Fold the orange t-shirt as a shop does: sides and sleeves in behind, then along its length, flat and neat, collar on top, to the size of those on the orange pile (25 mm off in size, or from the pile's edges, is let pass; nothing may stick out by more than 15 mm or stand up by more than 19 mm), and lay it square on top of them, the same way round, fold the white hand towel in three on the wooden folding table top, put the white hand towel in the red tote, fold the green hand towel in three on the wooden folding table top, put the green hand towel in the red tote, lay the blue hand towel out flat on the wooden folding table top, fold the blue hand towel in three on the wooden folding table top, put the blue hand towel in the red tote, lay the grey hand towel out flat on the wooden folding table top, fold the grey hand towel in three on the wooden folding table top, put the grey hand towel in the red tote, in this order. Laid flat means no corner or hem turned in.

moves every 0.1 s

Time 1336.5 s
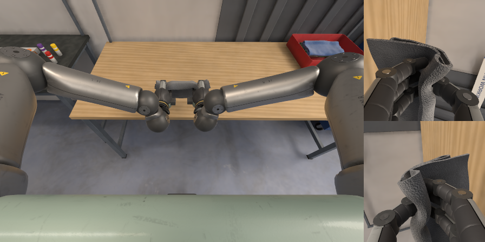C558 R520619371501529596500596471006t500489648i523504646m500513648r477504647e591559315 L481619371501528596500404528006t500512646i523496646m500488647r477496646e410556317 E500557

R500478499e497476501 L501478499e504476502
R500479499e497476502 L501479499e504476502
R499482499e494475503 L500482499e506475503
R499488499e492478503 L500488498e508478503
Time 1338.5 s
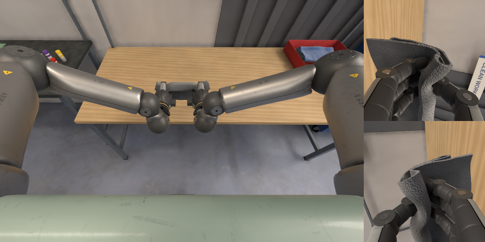C558 R520621371501529596500596471006t500489648i523504646m500513648r477504647e589557316 L481621371501528596500404528006t500512646i523496646m500488647r477496646e412554317 E500557

hold
hold
B501498500
B502495500
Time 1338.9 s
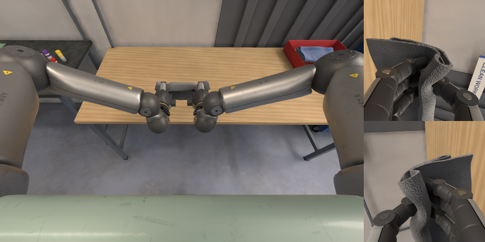C558 R520621371501529596500596471006t500489648i523504646m500513648r477504647e589557316 L481621371501528596500404528006t500512646i523496646m500488647r477496646e412554317 E500557

B504491500
B506487500
B508482500
B509478500
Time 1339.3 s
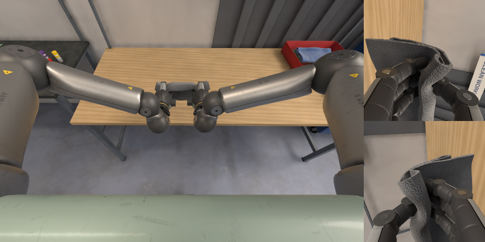C558 R521621371501529596500596471006t500489648i523504646m500513648r477504647e589557316 L481621371501528596500404528006t500512646i523496646m500488647r477496646e412554318 E500557

B511474500
B513471500
B514467500
B516464499
